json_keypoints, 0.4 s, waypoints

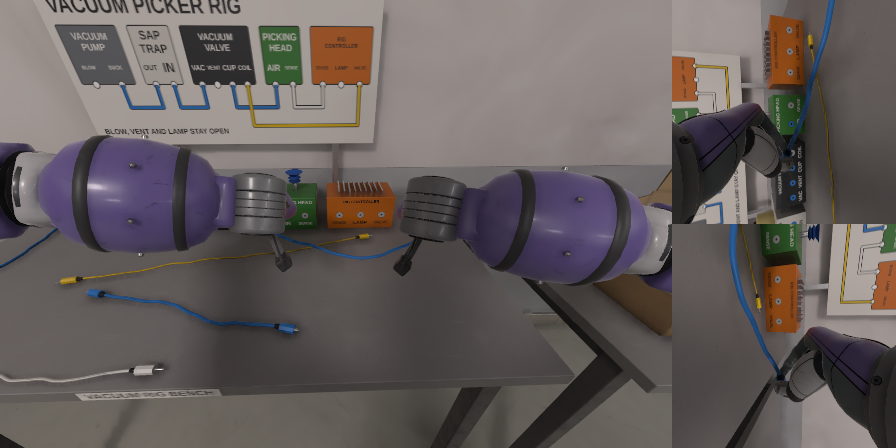R 634 -197 110, 34 -69 -64, 91 41 4, 2, tips 14 35 124, 16 60 125, 6 45 63, -11 43 56. L 654 157 110, 43 64 -64, -85 53 -5, 2, tips 13 -35 124, 16 -60 125, 7 -45 63, -10 -43 56. Base. Head 0 31. Camera 216 0 377, 86 0 -52, 0 -100 0
{"right": {"points": [592.9, -114.4, 186.6, 623.7, -201.8, 109.5, 644.1, -192.6, 110.5], "thumb": [14.2, 35.0, 123.6], "index": [16.0, 59.5, 124.5], "middle": [6.4, 45.1, 62.8], "ring": [-10.7, 42.9, 55.9]}, "left": {"points": [602.8, 81.0, 187.0, 645.1, 163.1, 109.6, 663.9, 151.4, 110.6], "thumb": [13.5, -35.2, 123.7], "index": [15.7, -59.6, 124.9], "middle": [6.6, -45.1, 62.5], "ring": [-9.9, -42.8, 55.7]}, "base": [0.0, 0.0, 0.000], "head": [0.001, 0.541]}

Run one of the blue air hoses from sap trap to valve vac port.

{"right": {"points": [593.7, -114.3, 186.5, 624.7, -201.5, 109.4, 643.0, -193.5, 110.3], "thumb": [15.2, 42.5, 121.4], "index": [16.8, 52.6, 122.3], "middle": [6.3, 44.4, 63.4], "ring": [-10.8, 42.9, 55.8]}, "left": {"points": [602.8, 81.1, 186.8, 645.7, 162.6, 109.3, 662.7, 152.1, 110.2], "thumb": [14.2, -42.2, 121.7], "index": [16.8, -52.3, 122.8], "middle": [6.6, -45.1, 62.4], "ring": [-9.9, -42.2, 56.2]}, "base": [7.7, 57.6, 0.004]}
